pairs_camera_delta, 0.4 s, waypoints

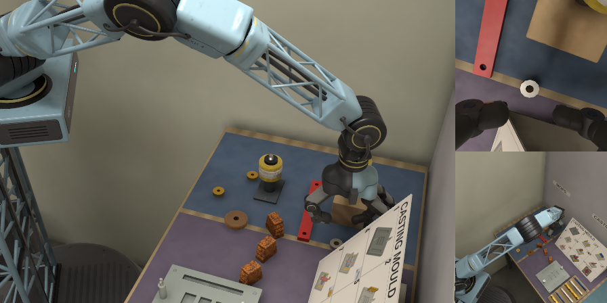R 254 156 1224, 0 76 65, 100 3 -4, 43, tips 0 -34 158, 30 125 157, 0 32 161, -30 124 157. Camera 1842, -1 -77 -64

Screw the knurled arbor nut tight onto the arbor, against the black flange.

position x=+0 y=+63 z=+45 rotation rx=-0.6 ry=-0.5 rz=-1.0 grip=+1 thumb thumb_x=+0 thumb_y=+0 thumb_z=+0 index index_x=+0 index_y=+0 index_z=+1 middle middle_x=+0 middle_y=-1 middle_z=+0 ring ring_x=+0 ring_y=-1 ring_z=+1
